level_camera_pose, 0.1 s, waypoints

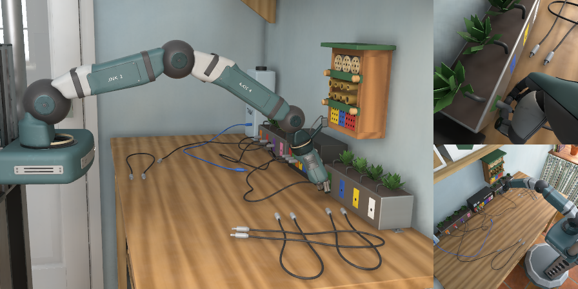R 321 447 1456, 35 66 67, 22 63 -74, 1, tips 18 36 105, 18 60 109, 7 45 63. Base. Camera 479, 0 22 97, 100 -2 0
R580612614535566567522563426001t500500500i500500500m500500500 B500500500

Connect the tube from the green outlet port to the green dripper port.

R580612614535566567522563426035t497477503i496523499m500498507
